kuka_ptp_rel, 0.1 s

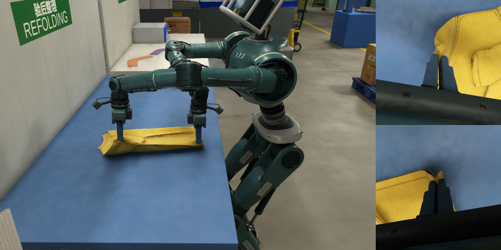R joints 94 -3 -108 106 -95 65 -68, 288 107 845, 1 12 -99, 3 99 12, 4. L joints 100 17 -116 62 -77 74 -138, 599 144 902, 8 8 -99, -1 -100 -8, 5. Torso joints 360. Base. Camera 451 1260 1477, -9 -90 -43, -99 11 -1

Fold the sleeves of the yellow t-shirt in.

R: PTP_REL {A1 -0.08, A2 1.90, A3 -0.03, A4 1.96, A5 -1.52, A6 -1.46, A7 0.58}
R: GRIP(0.0)
L: PTP_REL {A1 0.43, A2 -2.00, A3 -0.10, A4 -0.21, A5 -0.67, A6 0.37, A7 2.13}
L: GRIP(6.7)
